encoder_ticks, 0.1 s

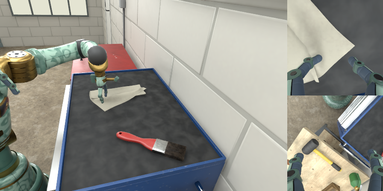R joints 147 19 -113 75 137 -101 -40, 383 -58 258, 0 0 -100, 0 100 0, 83, tips 0 -50 96, 0 49 97. L joints 87 89 -69 127 -86 98 -28, 296 313 41, 7 3 -100, 41 -91 0, 35, tips 0 23 96, 0 -23 97. Torso joints 356. Camera 712 -141 425, -40 75 -52, 87 49 4
3721,2266,765,2901,3608,896,1598,83,0,-50,96,0,49,97,3036,3061,1261,3491,1069,3165,1732,35,0,23,96,0,-23,97,356

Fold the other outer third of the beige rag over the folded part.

3721,2266,765,2901,3608,896,1598,83,0,-49,96,0,49,97,3004,3059,1238,3482,1033,3121,1722,35,0,23,96,0,-23,97,356
